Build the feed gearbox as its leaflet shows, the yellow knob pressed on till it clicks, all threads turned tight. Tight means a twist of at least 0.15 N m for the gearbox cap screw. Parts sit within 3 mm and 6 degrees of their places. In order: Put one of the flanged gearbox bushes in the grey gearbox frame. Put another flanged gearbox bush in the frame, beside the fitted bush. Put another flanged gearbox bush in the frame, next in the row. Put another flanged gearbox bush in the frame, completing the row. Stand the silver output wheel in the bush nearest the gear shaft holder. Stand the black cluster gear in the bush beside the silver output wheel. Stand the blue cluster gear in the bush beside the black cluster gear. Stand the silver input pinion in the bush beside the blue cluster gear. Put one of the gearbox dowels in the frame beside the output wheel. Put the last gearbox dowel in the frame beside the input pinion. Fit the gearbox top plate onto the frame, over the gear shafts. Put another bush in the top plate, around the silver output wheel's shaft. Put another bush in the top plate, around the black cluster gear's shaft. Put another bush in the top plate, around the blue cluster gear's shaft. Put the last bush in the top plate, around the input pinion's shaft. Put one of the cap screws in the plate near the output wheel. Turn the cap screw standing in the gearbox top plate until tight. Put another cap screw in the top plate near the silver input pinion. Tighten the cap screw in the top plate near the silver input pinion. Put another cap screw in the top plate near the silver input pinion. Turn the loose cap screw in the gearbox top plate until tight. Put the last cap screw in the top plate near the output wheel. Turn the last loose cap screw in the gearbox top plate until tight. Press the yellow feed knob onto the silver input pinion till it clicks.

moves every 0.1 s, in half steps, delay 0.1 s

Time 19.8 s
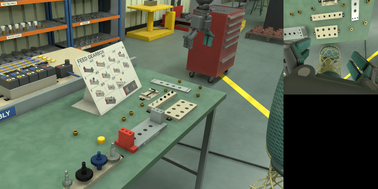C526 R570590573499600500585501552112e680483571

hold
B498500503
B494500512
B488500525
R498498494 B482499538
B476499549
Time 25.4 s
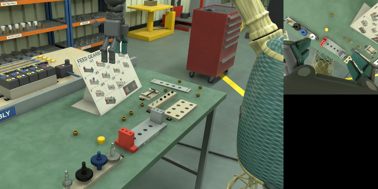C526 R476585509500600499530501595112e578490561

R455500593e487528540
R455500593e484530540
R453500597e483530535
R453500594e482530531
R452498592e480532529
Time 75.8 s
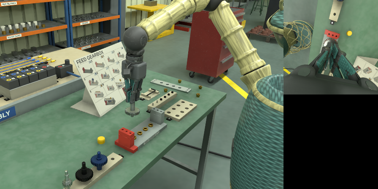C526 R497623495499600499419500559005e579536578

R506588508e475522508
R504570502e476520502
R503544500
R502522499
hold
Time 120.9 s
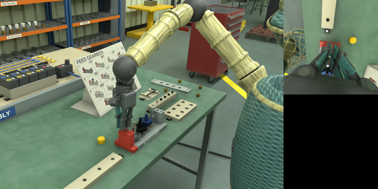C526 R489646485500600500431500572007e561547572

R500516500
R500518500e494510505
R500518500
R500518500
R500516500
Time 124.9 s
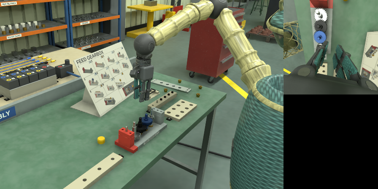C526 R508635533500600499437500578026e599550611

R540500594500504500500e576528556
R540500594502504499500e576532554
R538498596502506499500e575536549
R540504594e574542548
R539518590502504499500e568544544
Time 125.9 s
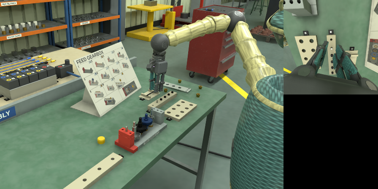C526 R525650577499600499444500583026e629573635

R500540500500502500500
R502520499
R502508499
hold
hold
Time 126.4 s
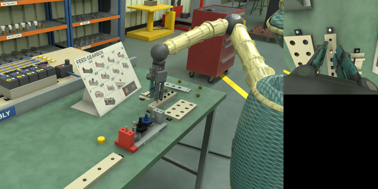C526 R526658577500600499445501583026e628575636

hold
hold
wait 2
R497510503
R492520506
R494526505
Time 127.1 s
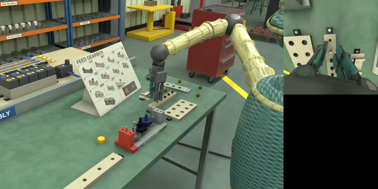C526 R525661578500600499445501583026e627575636

R498526501
R500520500
R500512500
hold
hold
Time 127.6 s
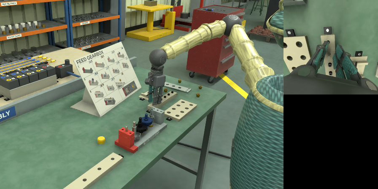C526 R525665579500600499445501583026e626576636

R502498499501500502474
hold
hold
R499500498
hold
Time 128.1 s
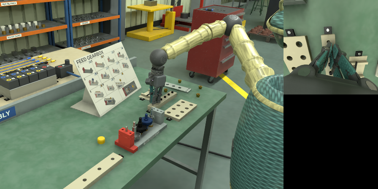C526 R525665578499600500445500583007e626576636

hold
hold
R500480500e506500501
R500454500e512494498
R501426494e515480493
R498406486e511468485
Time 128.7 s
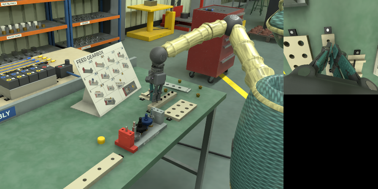C526 R525661579499600500445500583007e627575636

R498404463e499456477
R495414441e484448469
R493442417e465444461
R492470397e450448459
R491492390e442450455
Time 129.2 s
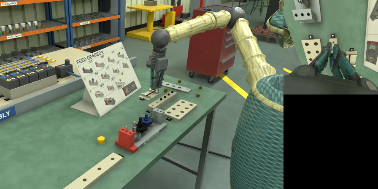C526 R524638566499600500445499583007e625563629

R491500390e439454452
R493506391e438458450
R495510400e442464452
R496518430e453480466
R498526460e467494483
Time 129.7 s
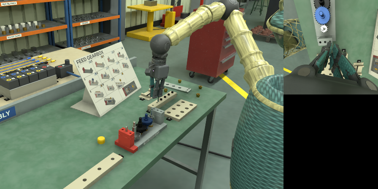C526 R522638537499600500445499583007e609550615

R499526483e481504495
R499520496
hold
R500502500
hold
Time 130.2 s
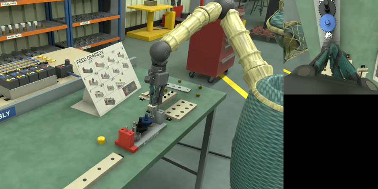C526 R522643532499600500445500583007e604550613

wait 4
R500502500
R500506500
R500510500
R500510500
R500510500
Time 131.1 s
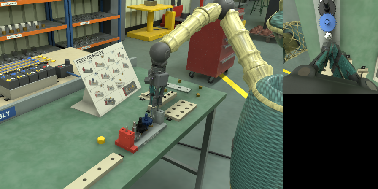C526 R522644532499600499445500583007e604550613

R500510500
R500514500
R500516500
R500518500
R500520500
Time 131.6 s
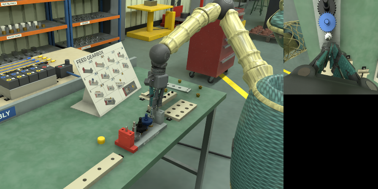C526 R522646532499600500445500583007e603550612

R500522500
R500522500
R500498500
hold
R500498500500500500500
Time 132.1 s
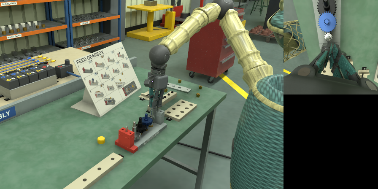C526 R522647532500600500445500583007e603550612

hold
hold
hold
R500498500500500500510
hold
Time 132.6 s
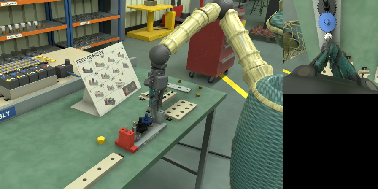C526 R522647532500600500445500583007e603550612

hold
hold
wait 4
R500492500
R500484500
R500480500
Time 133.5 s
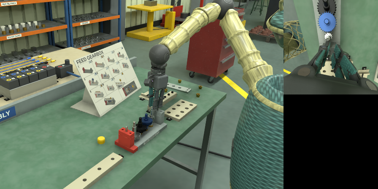C526 R522645532500600500445500583017e604549612

R502482499
hold
R499496498
R499500498500500500483
hold
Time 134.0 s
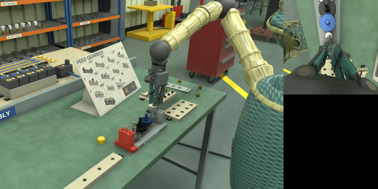C526 R522642532500600500444500583017e605549612

R500500500
hold
hold
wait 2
R499504498
R499508498
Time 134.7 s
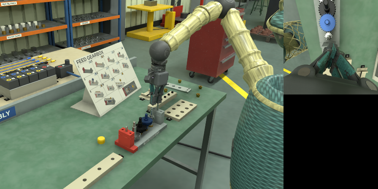C526 R522643532500600500444500583000e605549612

R500510500
R502508499
R502508499
R500510500
R500512500e494510505
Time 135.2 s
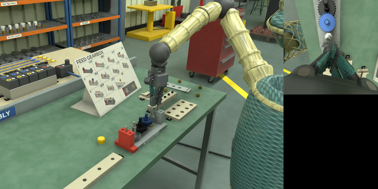C526 R522644532499600500444500583000e604549612

R500516500
R500520500
R500524500
R500526500
R500528500
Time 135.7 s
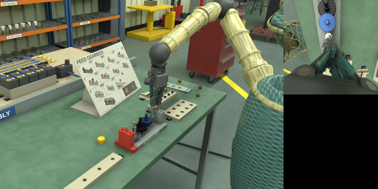C526 R522645532500600500445500583000e603549612

R501528502
R500528500
R498530501
R498530501
R500532500
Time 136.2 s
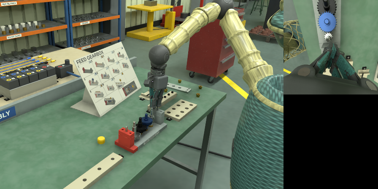C526 R522647532500600501445500583000e602550612

hold
R498502501500500500500
R498502501498500501500
hold
hold
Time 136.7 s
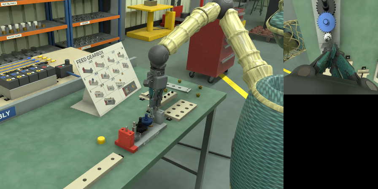C526 R522647532500600500445500583000e603549611

hold
hold
R504492507500502500500
R505482519500506500540
R514480545500514500540e543510527
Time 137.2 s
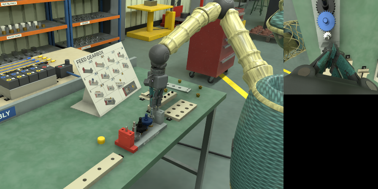C526 R522646534500600500446499584000e604549612

R521486571500520500540e563520541
R526494590500524500540e575528546
R530498598500524500539e580534545
R530498598500526500500e580538545
R529498601502526499500e577540542
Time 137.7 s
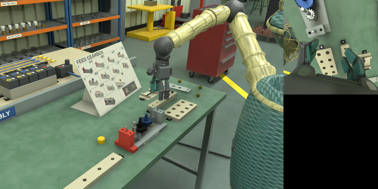C526 R529643558499600499466501594082e625558625

R529500601503526500500e575544536
R529500601503526500500e575546534
R529498601502526499500e571554535
R528498599502526499500e563580544
R528500599502526499500e558602548
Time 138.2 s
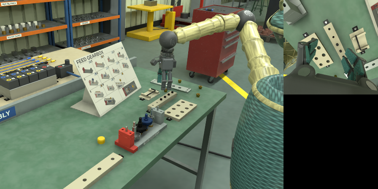C526 R536643586499600499489501599083e645574637

R528500602502526499500e555602540
R529500601502526499500e553582526
R528498599503526500500e549580521
R528496599503526500500e542582519
R531500602502526499500e540574513
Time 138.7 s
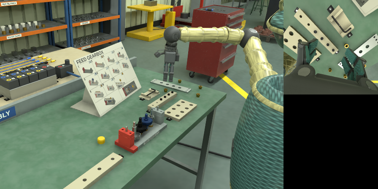C526 R543643610499600499511501599083e657595644

R531500602502526499500e535560507
R528500599503526497500e531554506
R527510595503526497500e524562506
R526528590502526499500e524558504
R522556576502528499500e527552501
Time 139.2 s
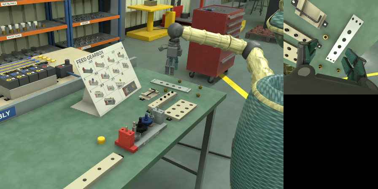C526 R551645638500600499535501594083e667614647

R514574554503526500500
R506576529503520500500
R503562510503516500500
R500538500
R499520496
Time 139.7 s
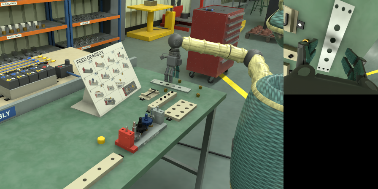C526 R554663649500600499553501585083e672625647

R498506494500500500500
hold
hold
hold
hold
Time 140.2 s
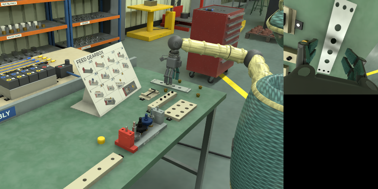C526 R553665648500600500553500585083e672626647

R501502502
hold
hold
hold
hold
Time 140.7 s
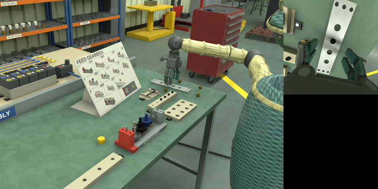C526 R553665648500600499553501585083e672627647

hold
hold
R499498496
R499498496
hold
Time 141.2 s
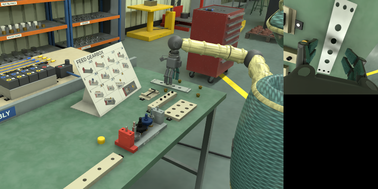C526 R553665648500600500553501585083e672626647

hold
R498508501
R496514501
R496518501
R497518500
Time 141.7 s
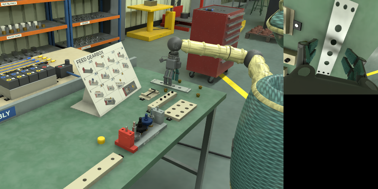C526 R553668648500600499553501585083e672626647

R497518500
R498518501
R500516500
R500510497
R500504497
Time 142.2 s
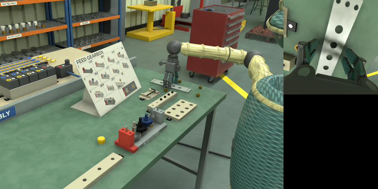C526 R552672648500600499553501585083e672627647

hold
R499500498500500500460
R499498498500500500460
R502498499500500500460
R502498499500500500460
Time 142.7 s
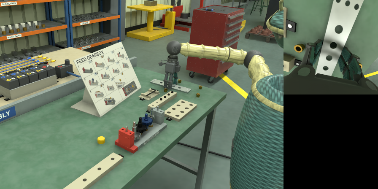C526 R552673648500600499553501585058e672627647

R499498498500500500490
R499498498500500500490
R499498498500500500490
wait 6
R502498499
hold
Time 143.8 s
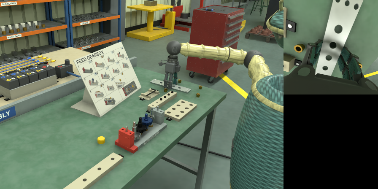C526 R552673648500600500553501585058e672627647

R500498500
hold
hold
R500480500500496500500
R500458500500492500500
R499426496500484500500
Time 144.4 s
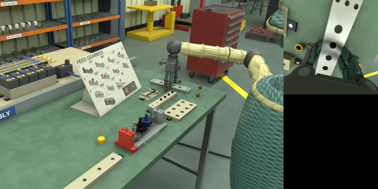C526 R552669649500600499550501586058e672626647

R497402490502478499500
R492390481502474499500
R488390471500474500500
R481398456501474502500
R476412440503472500500
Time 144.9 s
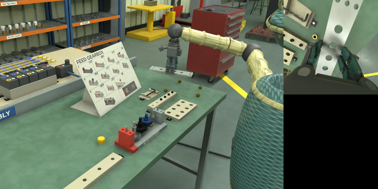C526 R551645645500600499531501595058e668616647

R465438420502472499500
R459466407500474500500
R456488401500474500500e463462497
R456498401498474501500
R456502404497474500500
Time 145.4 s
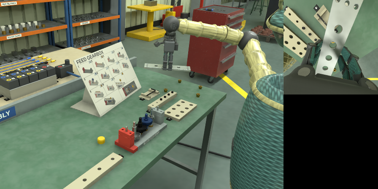C526 R541633622500600501506499600058e657598645

R458504410497472500500
R460504411498472501500
R459502407497474503500e442456483
R456498401498474501500e435456481
R455498399498474501500e432454478
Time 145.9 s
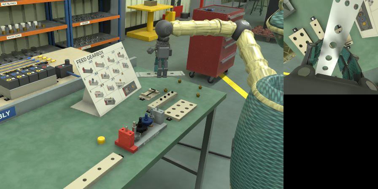C526 R530634595500600500480500598058e643584641

R455498402498474501500e429452474
R456500404498474501500e425454469
R456498401498472501500e422458466
R456498401498472501500e422460463
R456498401500474500500e420462460
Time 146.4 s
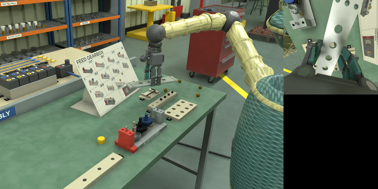C526 R517634565500600500453500588058e618568630

R455498402498474501500e417468457
R455500402498474501500e419472456
R455498402498474501500e418476452
R455498402498472501500e418478449
R455500402498472501500e419482447
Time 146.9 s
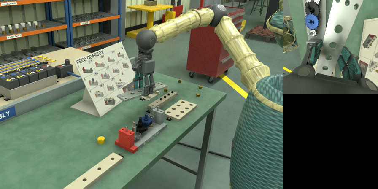C526 R505634538500600500432500573058e595560616

R457502408498476501500e424488446
R462508417498478501500e431494451
R472514442498484501500e449502467
R484522469498490501500
R492520491
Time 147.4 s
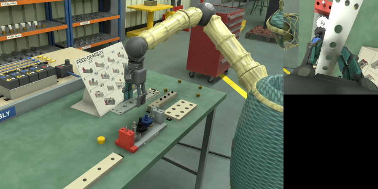C526 R498637520500600500420500560058e580558606

R497514500
R500506500500500500500
hold
hold
hold
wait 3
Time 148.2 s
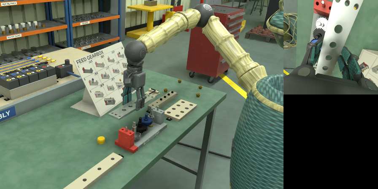C526 R497640519500600500420500560058e578559605

hold
hold
R500498500
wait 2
R502498499
hold
R502498499
R509498492
R517498486
R525496479
R529496476
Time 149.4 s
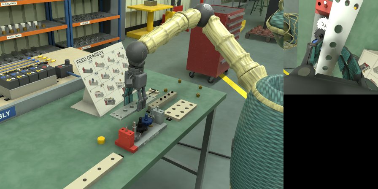C526 R500640517500600500420500560058e579558605

R532498476e504494499
R532498476e503496500
R526508481
R518518485
R509522492
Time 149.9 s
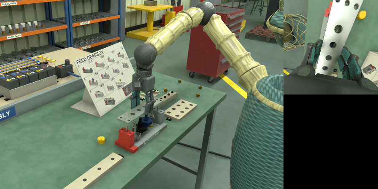C526 R507642512500600500420500560058e579557604

R503520497
R500510500
hold
hold
hold
